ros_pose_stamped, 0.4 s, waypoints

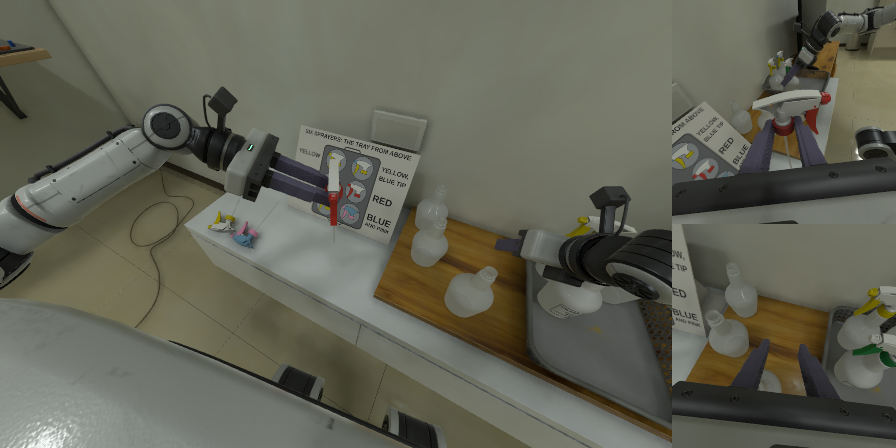R 542 -254 594, 65 2 -76, -1 -100 -4, 48. L 443 135 726, 26 -86 -43, -96 -29 1, 32. Base. Camera 145 25 994, 63 21 -74, 32 -95 0
right_pose: {position: {x: 0.5423, y: -0.2539, z: 0.5938}, orientation: {x: -0.937, y: 0.014, z: -0.349, w: 0.017}}
right_gripper: {position: 0.0476}
left_pose: {position: {x: 0.4433, y: 0.1351, z: 0.7255}, orientation: {x: 0.680, y: -0.504, z: 0.426, w: 0.320}}
left_gripper: {position: 0.0323}
base: {forward: 0.0000, left: 0.0000, turn_left: 0.000}

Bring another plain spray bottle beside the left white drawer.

right_pose: {position: {x: 0.5480, y: -0.1463, z: 0.6038}, orientation: {x: -0.925, y: -0.076, z: -0.371, w: 0.041}}
left_pose: {position: {x: 0.4429, y: 0.1356, z: 0.7260}, orientation: {x: 0.678, y: -0.506, z: 0.428, w: 0.318}}
left_gripper: {position: 0.0226}
